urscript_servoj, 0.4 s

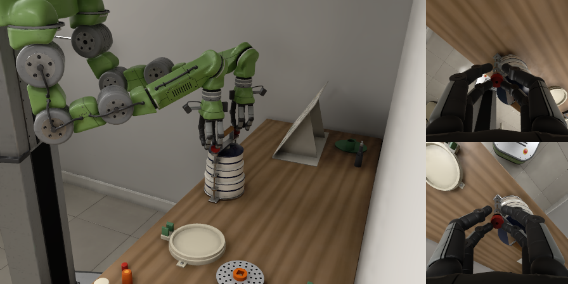R joints -21 4 88 24 113 156 22, 523 -32 223, 0 0 -100, -36 93 0, 15, tips 18 -16 147, 18 15 146, -18 16 147, -18 -16 147. L joints -6 28 66 17 124 143 -119, 624 143 221, 0 0 -100, 36 -93 0, 15, tips 19 15 147, 18 -15 147, -18 -15 148, -18 15 147. Torso joints 735. Base. Camera 576 -1199 724, -4 92 -39, 100 5 3
servoj([-0.3609, 0.0684, 1.5302, 0.4269, 1.9712, 2.7191, 0.3923]) # right
rq_move(226) # right
set_thumb([0.018, -0.016, 0.147]) # right
set_index([0.018, 0.015, 0.146]) # right
set_middle([-0.018, 0.016, 0.147]) # right
set_ring([-0.018, -0.016, 0.147]) # right
servoj([-0.1014, 0.4914, 1.1462, 0.2961, 2.1576, 2.4990, -2.0838]) # left
rq_move(225) # left
set_thumb([0.019, 0.015, 0.147]) # left
set_index([0.018, -0.015, 0.147]) # left
set_middle([-0.018, -0.015, 0.148]) # left
set_ring([-0.018, 0.015, 0.147]) # left
set_torso([0.735])
set_base([0.000, 0.000, 0.0000])

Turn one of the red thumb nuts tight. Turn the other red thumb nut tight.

servoj([-0.3307, 0.1078, 1.5669, 0.3051, 2.0734, 2.6042, -0.4407]) # right
rq_move(225) # right
set_thumb([0.018, -0.015, 0.147]) # right
servoj([-0.0842, 0.4211, 1.1488, 0.4177, 2.0577, 2.6212, -1.2947]) # left
set_thumb([0.019, 0.016, 0.147]) # left
set_index([0.018, -0.015, 0.146]) # left
set_middle([-0.018, -0.015, 0.147]) # left
set_torso([0.736])
set_base([0.000, 0.000, 0.0001])
